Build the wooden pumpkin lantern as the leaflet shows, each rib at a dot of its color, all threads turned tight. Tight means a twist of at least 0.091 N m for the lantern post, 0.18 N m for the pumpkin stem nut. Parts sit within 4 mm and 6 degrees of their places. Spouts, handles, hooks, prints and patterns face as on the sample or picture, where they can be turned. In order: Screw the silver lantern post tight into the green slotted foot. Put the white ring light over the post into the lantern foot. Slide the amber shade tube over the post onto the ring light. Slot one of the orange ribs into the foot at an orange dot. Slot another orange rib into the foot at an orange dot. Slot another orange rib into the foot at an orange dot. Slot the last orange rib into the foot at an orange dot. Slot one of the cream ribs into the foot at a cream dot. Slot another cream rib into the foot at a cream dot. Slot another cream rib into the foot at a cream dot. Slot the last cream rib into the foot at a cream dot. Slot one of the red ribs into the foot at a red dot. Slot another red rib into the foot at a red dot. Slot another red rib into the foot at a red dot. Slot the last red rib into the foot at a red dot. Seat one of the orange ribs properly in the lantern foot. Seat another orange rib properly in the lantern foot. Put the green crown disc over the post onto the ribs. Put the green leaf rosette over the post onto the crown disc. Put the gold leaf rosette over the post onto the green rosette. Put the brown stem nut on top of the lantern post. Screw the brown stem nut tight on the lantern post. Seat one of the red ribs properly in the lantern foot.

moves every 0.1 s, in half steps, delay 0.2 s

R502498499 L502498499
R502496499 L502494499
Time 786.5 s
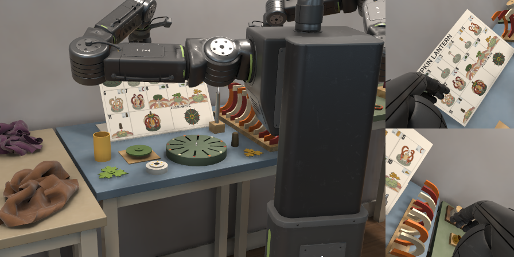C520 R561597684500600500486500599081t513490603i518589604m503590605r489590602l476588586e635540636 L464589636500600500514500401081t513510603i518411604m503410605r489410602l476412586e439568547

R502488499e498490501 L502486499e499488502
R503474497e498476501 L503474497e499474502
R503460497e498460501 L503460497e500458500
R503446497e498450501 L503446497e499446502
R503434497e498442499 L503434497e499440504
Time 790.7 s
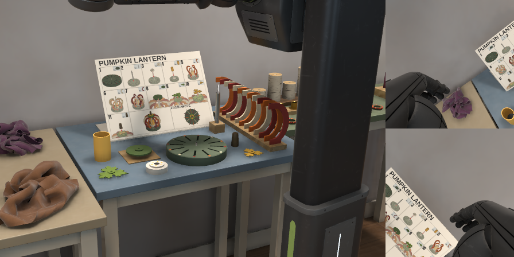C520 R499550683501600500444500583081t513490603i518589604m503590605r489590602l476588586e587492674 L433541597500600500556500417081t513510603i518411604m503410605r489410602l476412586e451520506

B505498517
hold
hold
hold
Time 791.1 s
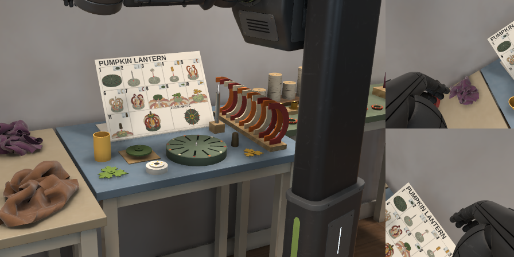C520 R485549679501600500436500577081t513490603i518589604m503590605r489590602l476588586e574492679 L429541587500600500564500423081t513510603i518411604m503410605r489410602l476412586e456521498

hold
hold
hold
L502500499
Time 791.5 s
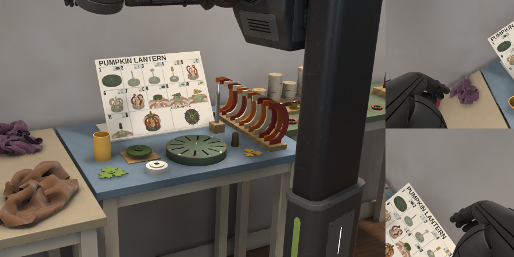C520 R486549679500600500436500577081t513490603i518589604m503590605r489590602l476588586e575492679 L430541587500600500564500423081t513510603i518411604m503410605r489410602l476412586e456520498

L502508494498502501500
L500522485498504501500
L497544476493510502500
Re498500499 L494568469491514502500e519538478
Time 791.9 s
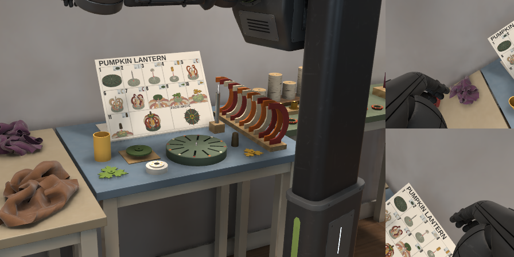C520 R486550680500600500436500577081t513490603i518589604m503590605r489590602l476588586e574492679 L429541587500600500564500423081t513510603i518411604m503410605r489410602l476412586e456521498

L497592466492522500500e523554478
L508610473492528498500e525570478
L523626484495536496500e527584485
L539632501497542497500e524590495
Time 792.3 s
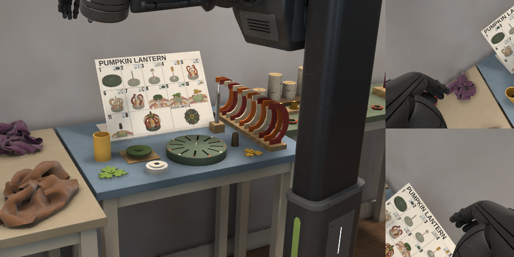C520 R486549679500600500436500577081t513490603i518589604m503590605r489590602l476588586e574492679 L428550583500600496559497419081t513510603i518411604m503410605r489410602l476412586e459525495

L557632521501548496500e524596503
L572622540505550497500e518592516
L579606552509550498500e516588523
L578586556511546499500e511576528
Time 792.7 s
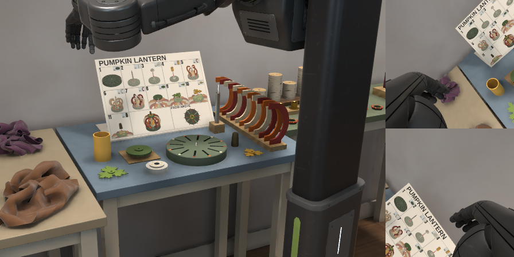C520 R486549679500600500436500577081t513490603i518589604m503590605r489590602l476588586e574492679 L432570581500600493541494409081t513510603i518411604m503410605r489410602l476412586e463539493

L568566551511540499500e508562529
L553544538507528498500e503542524
L535524525504518499500
hold
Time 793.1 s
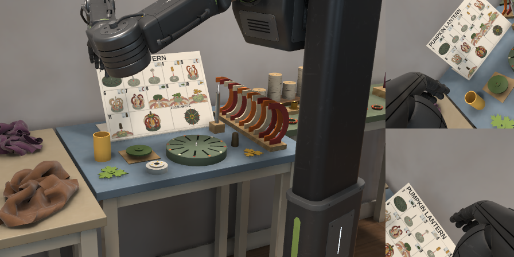C520 R486549680500600500436500577081t513490603i518589604m503590605r489590602l476588586e574492679 L443586590500600498517498401081t513510603i518411604m503410605r489410602l476412586e466551497

hold
hold
hold
hold
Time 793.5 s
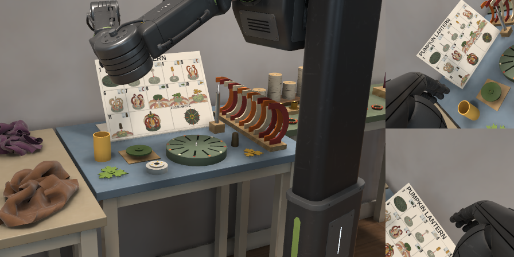C520 R486549680500600500436500577081t513490603i518589604m503590605r489590602l476588586e574492679 L447589593500600500509500400081t513510603i518411604m503410605r489410602l476412586e466554498

hold
hold
L507496498
hold
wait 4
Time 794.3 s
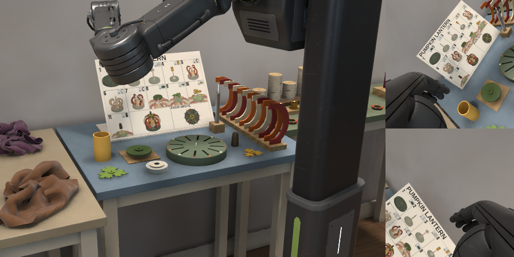C520 R486549679500600500436500577081t513490603i518589604m503590605r489590602l476588586e574492679 L447589593500600500509500400081t513510603i518411604m503410605r489410602l476412586e466554498

Ri499500500m500492500r500497501
Ri497500500m500471494r500480500l501490505
Ri496500500m501453476r501451484l504464503
Ri496500500m502458464r502449462l506447484
Rm502476467r502466457l505457462
Rr501490469l502481462
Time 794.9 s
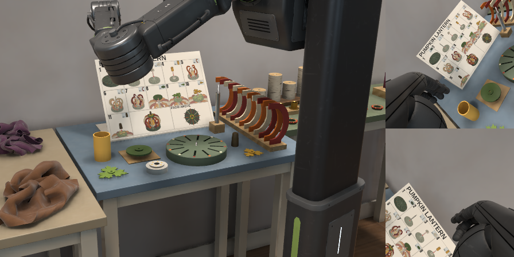C520 R486549679500600500436500577068t513490603i515589604m503551592r490554596l479564592e574492679 L447589593500600500509500400081t513510603i518411604m503410605r489410602l476412586e466554498

Rm500498493
Rm500500495l500501493
R508504500500498500500t500503501i500496501r500500498 L508502500
R517522505500490500500t500509501i500490501 L519518506504504499500
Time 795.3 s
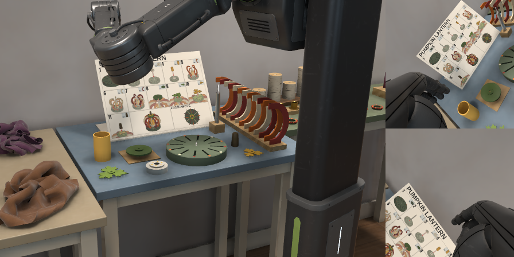C520 R486549679500600500436500577060t513489603i513588604m505537566r491533557l482533552e574492679 L447589593500600500509500400081t513510603i518411604m503410605r489410602l476412586e466554498

R532548511500480500500t500511501i500488501 L536540513506508500500
R546576520500468500500t500512500i500491499 L556566522509514498500
R560596524500458500500t500511500i500492499 L573584529511518499500
R567608526499454502500t500512500i500490500e573560534 L582596534513520499500
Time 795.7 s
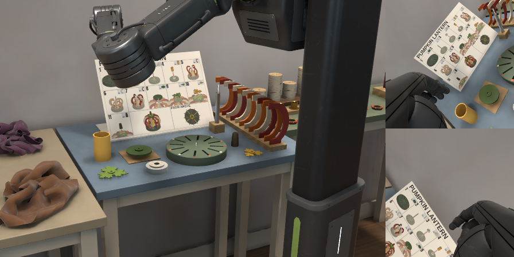C520 R488554680501600500431500572045t513499605i513576606m505537562r491533556l482533551e576493680 L450592594500600502507502400081t513510603i518411604m503410605r489410602l476412586e467556498

R571614527499450502500t500513500i500487500 L586600535513520499500
R571616527499450502500t500511500 L587604536513522498500
R572618525500450500500t500508500i500495500 L587604536513522498500
R571618527500450500500t500503499i500493499r500501499l500500499 L587604536513522498500
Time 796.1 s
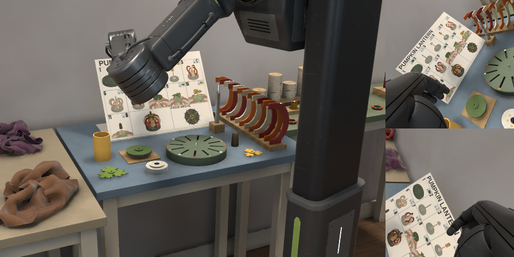C520 R497570685500600500415500553025t513513605i513563605m505537562r491533556l482533551e587502686 L462607599501600508496508400081t513510603i518411604m503410605r489410602l476412586e472565500

R569618526500450500500t500498500i500499500 L587604536513522498500
R569618526500450500500t500501500i500497500e544560506 L587604538515522500500
R569618528499450502500t501515497i502486496m500500498r500500499l501500499e543566504 L587606536515522500500
R569618528499450502500t500502500i500501500m500499500r500500501l501500500e542576500 L587606536515522500500e528536525
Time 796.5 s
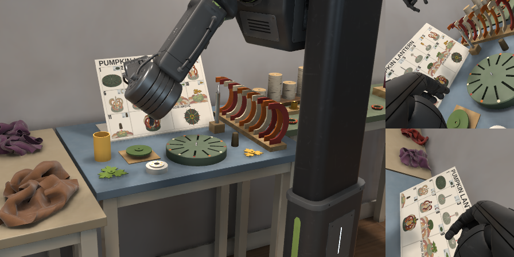C520 R508589689500600500404500528018t513517604i513558605m505537562r491534555l482533550e598512688 L475624606504599514485515402081t513510603i518411604m503410605r489410602l476412586e479574504

R569616528499450502500e538582497 L586604535513520498500e539548545
R569614528502452501500m500500501r500500501l500500501 L580600534511520497500e536544548
R562608524502456501500 L569594528511518499500
R547592518502466501500 L549582518
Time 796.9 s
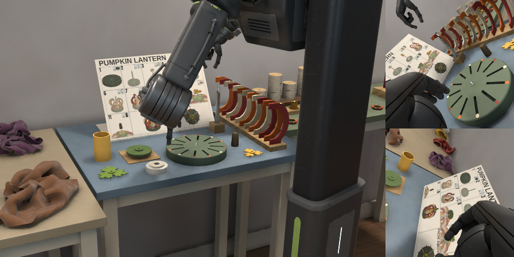C520 R519608693500600499400500502013t513521604i513558605m505536562r491534556l482533550e604523689 L488640612507597521474522406081t513510603i518411604m503410605r489410602l476412586e485582509

R529574508501478502500 L526566510
R514546502 L510542503
hold
L501506498
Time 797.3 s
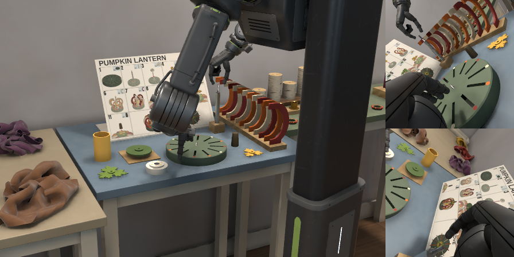C520 R525621697500600499401500485016t513519604i513559605m505537562r491534556l482533550e608536687 L495652615508597524468526409081t513510603i518411604m503410605r489410602l476412586e490587516

R501500498
hold
hold
hold
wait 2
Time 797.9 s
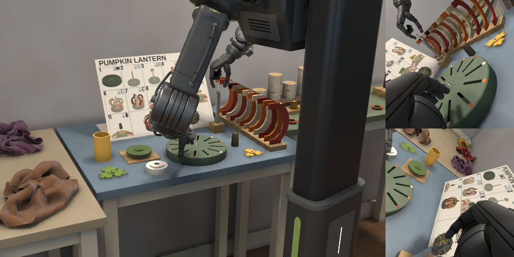C520 R526624697500600500401500483017t513519604i513559605m505537562r491534556l482533550e608539687 L496655615508597524467526409081t513510603i518411604m503410605r489410602l476412586e490588517

R501496496 L499500498
hold
R501496496
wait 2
R498518499
R498536501501498498500
R496546499
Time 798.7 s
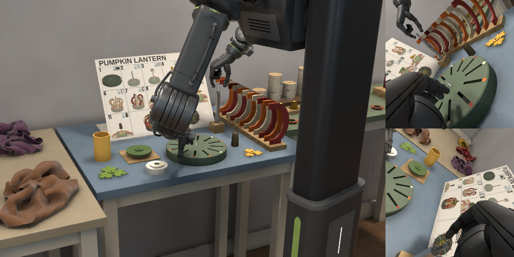C520 R526624697500600500401500483017t513519604i513559605m505537562r491534556l482533550e608538687 L495655615508597524467526409081t513510603i518411604m503410605r489410602l476412586e490588517

R498542499
R501530498
hold
hold
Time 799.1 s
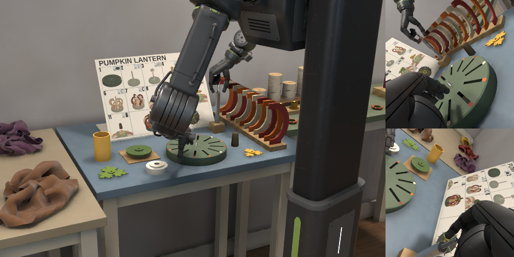C520 R525629697500600500402500482017t513519604i513559605m505537562r491534556l482533550e605543686 L495655615508597524467526409081t513510603i518411604m503410605r489410602l476412586e490588517

Rt500503500i500498500
Rt500505500i500496500
hold
Rt500504500i500496500
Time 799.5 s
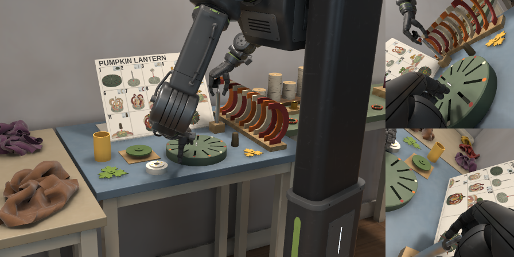C520 R525632697500600500402500482016t513519604i513559605m505537562r491534556l482533550e605544685 L496655615508597524467526409081t513510603i518411604m503410605r489410602l476412586e490588517

Rt500504500i500496500
Ri500496500
Rt500504500i500495500
Rt500504500i500495500
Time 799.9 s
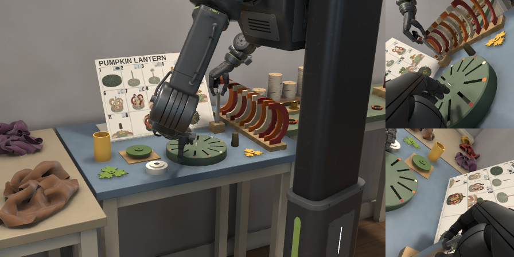C520 R525632697500600500402500482008t513525604i513554605m505537562r491534556l482533550e605544685 L495655615508597524467526409081t513510603i518411604m503410605r489410602l476412586e490588517

Rt500502499i500498499
Rt500506498i501494498m500500498r500500498l500500498
R501496498t500507497i501493497m500500497
R501484498t500508498i501492498r500500497l501500498
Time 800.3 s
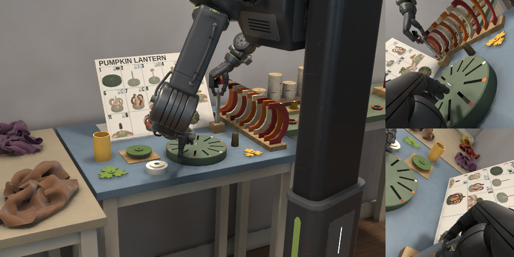C520 R525632697500600500402500482005t513526605i513552606m505537562r491534556l482533550e605544685 L495655615508597524467526409081t513510603i518411604m503410605r489410602l476412586e490588517

R501468498m500500497l501500498
R501456498i501493498r500500498e506468508
R501450498t501508498m500500497r500500498l500500498
R501450498
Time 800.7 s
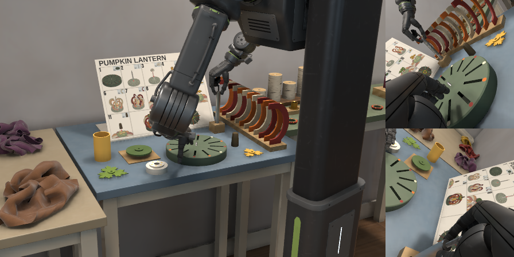C520 R525630697500600500402501482005t513527604i513551605m505537559r492534553l482533548e606543686 L495655615508597524467526409081t513510603i518411604m503410605r489410602l476412586e490588517

R501454498m500500497r500500498l500500498
R501466498
hold
R501492496m500500499r500501498l500501499
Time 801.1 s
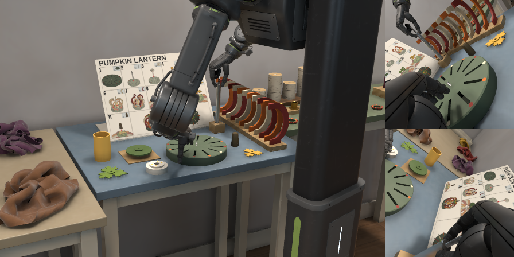C520 R525623697500600500402500482005t513527604i513551605m505537556r492534551l482533546e607538687 L495655615508597524467526409081t513510603i518411604m503410605r489410602l476412586e490588517

hold
hold
R493494475500492500500 L502514501501502498500
R485492452500484500500 L503528505
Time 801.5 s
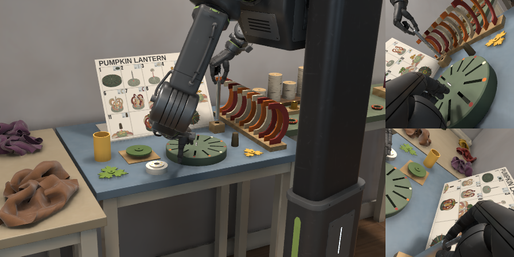C520 R525621697500600500402500482005t513527604i513551605m505537555r492534549l482534545e608536687 L495655615508597524467526409081t513510603i518411604m503410605r489410602l476412586e490588517

R471488421500472500500e474492505 L502534507
R461486397500464500500e461492505 L502532507
R455484381498458499500e453492505 L501526502
R454482372498456499500e447496503 L502522501
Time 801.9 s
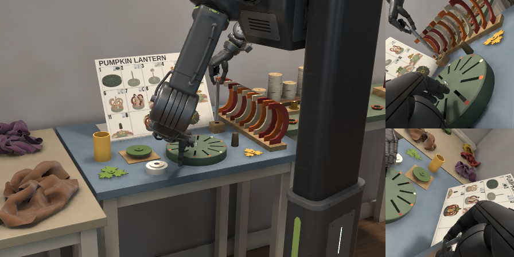C520 R523620692500600500403500476005t513527604i513551605m505537555r492535549l482534544e606536687 L496658616509597524467526409081t513510603i518411604m503410605r489410602l476412586e490588519

R453480368498454501500e439500501 L501514498
R454482366498452501500e430500498
R453482368498452501500e424504495 L501502498
R454484370498454499500
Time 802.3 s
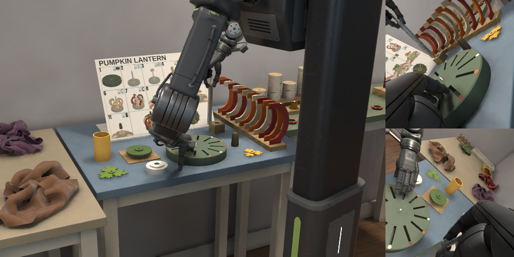C520 R517618676501600500410501457005t513527604i513551605m505537555r492535549l482534544e599535688 L496662617509596524467526409081t513510603i518411604m503410605r489410602l476412586e490590521

R457490381498456499500
R465498398498460499500
R474510424500470500500
R483516449499480502500
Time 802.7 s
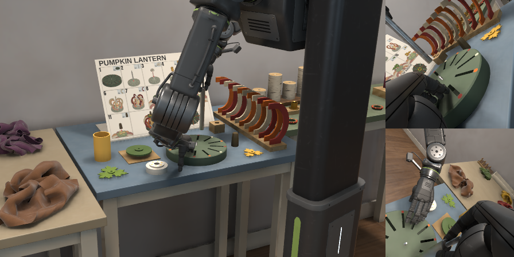C520 R510616655501600499423500436005t513527604i513551605m505537555r492535549l482534544e587535687 L496662617509596525467526409081t513510603i518411604m503410605r489410602l476412586e490590522

R494516471 Lm500502501
hold
Lm500503501
hold
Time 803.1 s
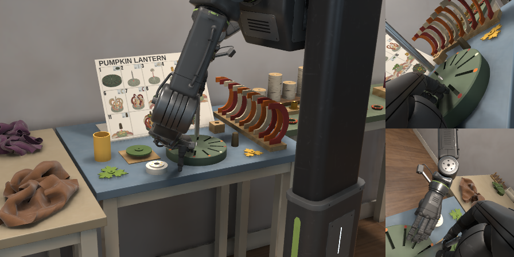C520 R505617643501600499435500424005t513527604i513551605m505537555r492535549l482534544e580539685 L496662617509596525467526409081t513510603i518411604m503409605r489410602l476412586e490590522

hold
Lm500503500
hold
R502500501 Lm500504500
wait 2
Lm500503501
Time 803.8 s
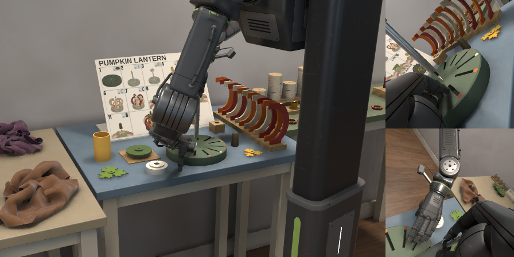C520 R505618643500600499436499423005t513527604i513551605m505537555r492535549l482534544e579539684 L496662617509596525467527409081t513510603i518411604m503410605r489410602l476412586e490590522

R502498499
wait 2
R502500501
R502506501
R502510501501500498500
R500512500
R500514500
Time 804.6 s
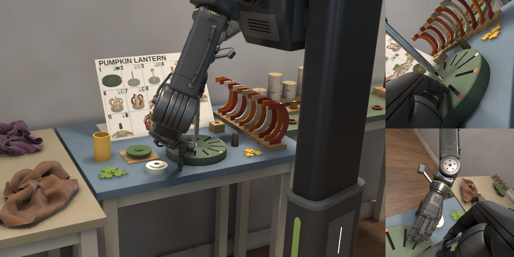C520 R505618643500600499436499423005t513527604i513551605m505537555r492535549l482534544e580540684 L496662617509596525467527409081t513510603i518411604m503410605r489410602l476412586e490590522

R500514500
R501514498
R501514498
R502514499
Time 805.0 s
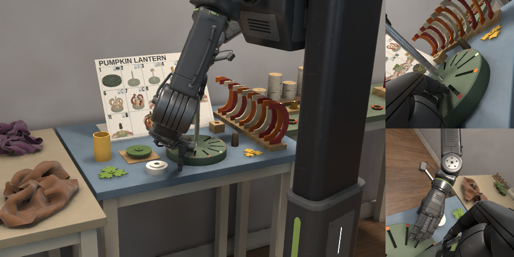C520 R505621643501600499436500423005t513527604i513551605m505537555r492535549l482534544e579541684 L496662617509596525467527409081t513510603i518411604m503410605r489410602l476412586e490590522

R502514499
R502512499 Lm500504501
R501510498
Re494500498
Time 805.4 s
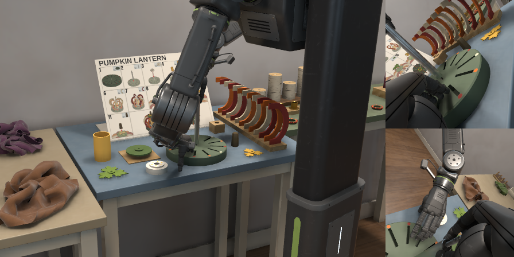C520 R505623643501600499436500423005t513527604i513551605m505537555r492535549l482534544e579543683 L496662617509596525467527409081t513510603i518411604m503410605r489410602l476412586e490590522

R502496499 L502498499500500500500
hold
hold
hold
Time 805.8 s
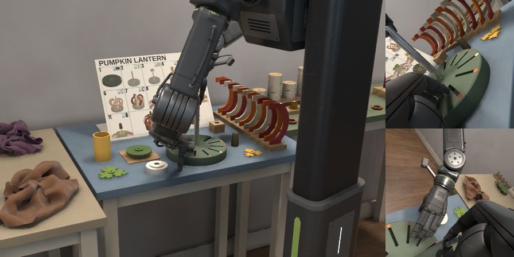C520 R505624643501600499436500423004t513528604i513552605m505537555r492535549l482534544e578543683 L496662617509596525467527409081t513510603i518411604m503410605r489410602l476412586e490590522

L501500498
Lm500502501
Rt500506498r500501499l500501499
L500504500
L502508501m500502500
L502512501
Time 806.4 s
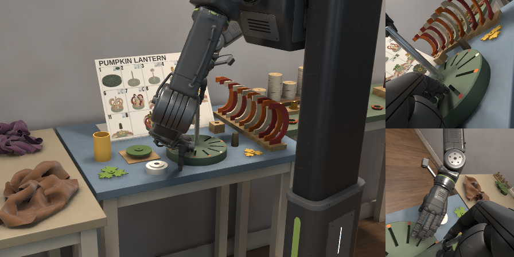C520 R505624643501600499436500423004t513527604i513552605m505537555r492535548l482535544e578543683 L496662616510596525467527410081t513510603i518411604m504411606r489410602l476412586e490590521

L502514501m499502500
hold
hold
hold
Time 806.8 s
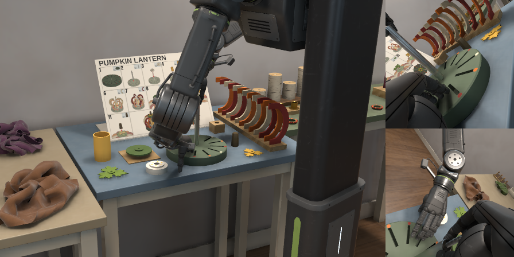C520 R505624643501600499436500423005t512527604i513551605m505537555r492535548l482535543e578543683 L496663616510596526467528410081t513510603i518411604m504410604r489410602l476412586e491590522

hold
Lm499504502
L502512501
L502514501
L502516501m499504503
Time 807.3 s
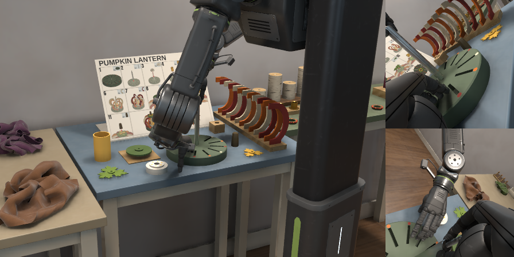C520 R505624643501600499436500423005t512527604i513551605m505537555r492535548l482535543e578543683 L496663617510596527467529410081t513510603i518411604m504409604r489410602l476412586e491590522

Lm499505503
R502498501
Lm499508503
Lm499509503
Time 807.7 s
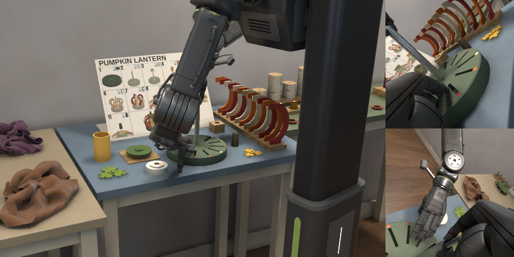C520 R505624643501600499436500423005t512527604i513551605m505537555r492535548l482535543e578543683 L496663617510596527467529410081t513511603i518410604m503407605r489410602l476412586e491590522

Li500501501m499510503
Rt501507498
Rt500499500i500501500m500500502r500500501l500500501 Lm500511502
Rt499495500i500505500r500499502l500500502 Lm500512502
Rt497496500i503504500m500500503l500499502 L502514499
Rt492499500i507501500r500500502 Lm500512502
Rt489503500i510497500m500500502r500500502l501500501 Lm500513502
Rt490506500i510495500m500500502
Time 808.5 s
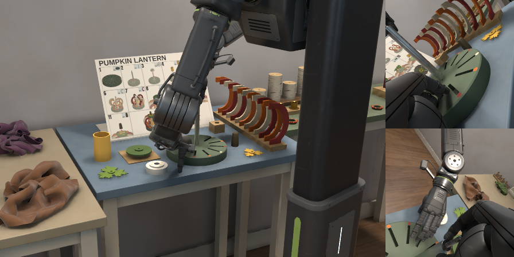C520 R505624643501600499436500423010t511524604i514555605m505537557r492535550l481535545e578543683 L496663617510596528467529410081t513511603i518411604m503407605r489410602l476412586e491590522

Rt496507500i505494500l500500501 Lm500514502
Rt503508500i499492499r500500501 Lt500499500
Rt507509499i495490498m500500501 Lm500515503
Rt509506500i495493498r500500501l500500501
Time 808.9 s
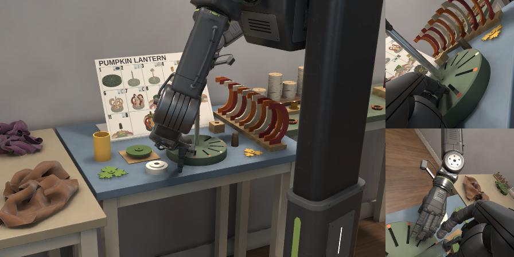C520 R505624643501600499436500423002t501529604i525550606m505537559r492535551l482534546e578543683 L496663617510596528467529410081t513511603i518411604m503408604r489410602l476412586e491590522

Rt507504499m500500501 Lm500516503
Rt507504499i496495498
Rt507504498 Li500499500m500517503
Rt508505498i496494497 Lt500499500
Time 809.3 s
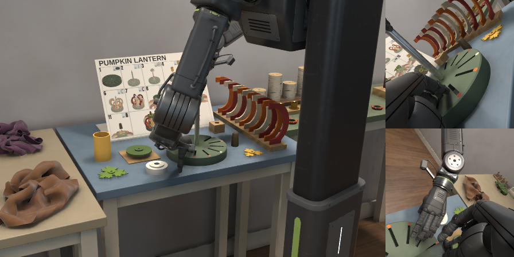C520 R505624643501600499436500423000t504531605i521547606m505537560r492535552l481534547e578543683 L496663617510596528467529410081t513511603i518412604m503408605r489410602l476412586e491590522

Rt509506498i496494497 Lm501518502
Ri496494497 Lt500498501
Rt508507498i496493497m500500501r500500501 Lm501519502
Rt507508497 Lt501497501
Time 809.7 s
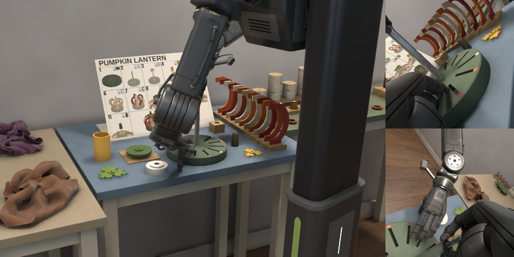C520 R505624643501600499436500423002t507529604i518550606m505537560r492535552l481534547e578543683 L496663617510596528467529410081t513511603i518410604m503408605r489410602l476412586e491590522

Rt504499500i497500500 Lt500499500m500519502
Rt502497500i499502500 Lt500501500m500519502
Rt501495500i499504500 Lm500520502
Rt500496500i501503500
